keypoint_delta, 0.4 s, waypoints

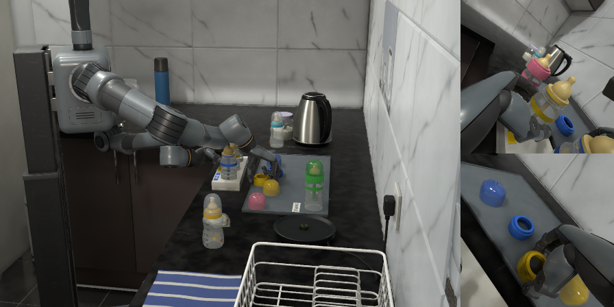R 105 703 1824, 0 100 2, 97 0 22, 52, tips 17 6 123, 26 75 125, 6 74 125, -13 40 67. L -3 662 1917, 95 26 -15, -16 0 -99, 49, tips 16 -11 124, 26 -77 124, 6 -78 124, -13 -41 59. Base. Camera 727, 0 32 95, 100 1 0

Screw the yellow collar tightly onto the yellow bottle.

R500493502517500501483500493t502528497i499486498m500488496r500500494 L500500500502499514497499486t502475496i499512498m500512497r500500499 B500500500
